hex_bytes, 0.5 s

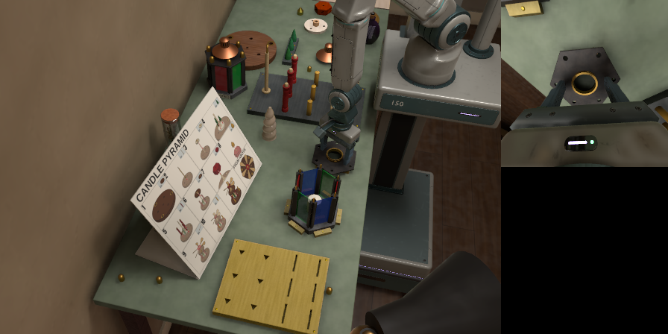R 244 1110 1008, 0 100 0, -72 0 69, 75. Base. Camera 1145, 0 76 65, 100 0 0

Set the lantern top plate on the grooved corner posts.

8027FF803800800800CF1800800800
